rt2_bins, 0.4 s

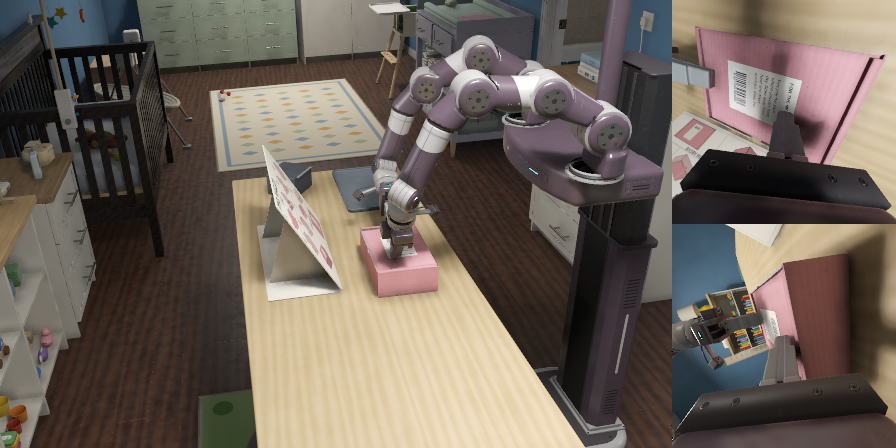R 469 -95 85, 12 91 -41, -5 -41 -91, 0. L 498 51 90, -1 -41 -91, 3 91 -41, 0. Base. Camera 878 1503 961, -14 -87 -47, -98 17 -4

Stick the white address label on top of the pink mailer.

0 128 128 128 128 128 128 255 109 79 132 128 128 128 255 128 128 128
